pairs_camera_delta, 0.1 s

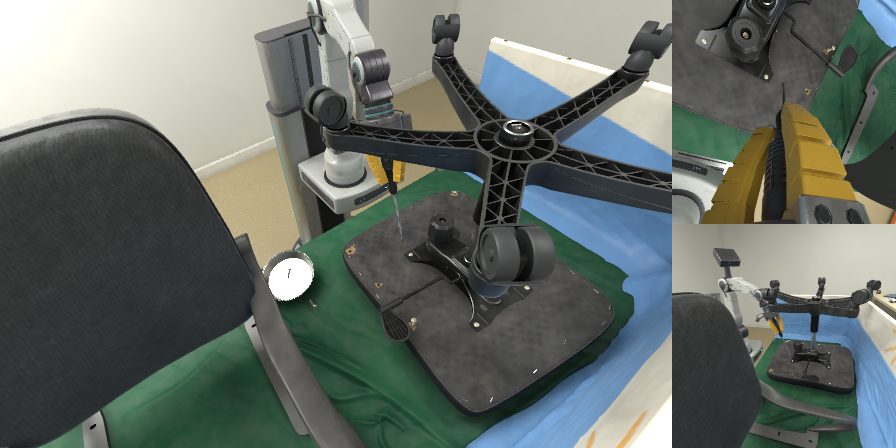R 130 -103 772, 23 91 36, -27 41 -87, 16. Camera 1549, -9 -67 -74

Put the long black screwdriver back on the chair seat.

position x=+2 y=+13 z=+14 grip=-12
